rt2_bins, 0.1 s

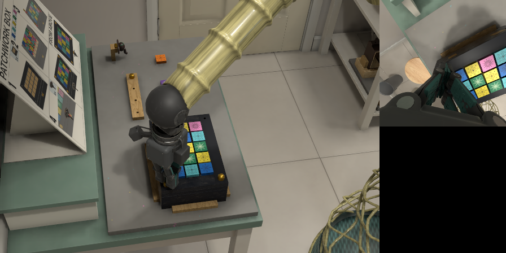R 744 269 921, 0 0 -100, -44 -90 0, 0. Camera 612 1012 1916, 8 -67 -74, -99 -15 3

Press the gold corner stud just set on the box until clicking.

0 128 128 126 128 128 128 254
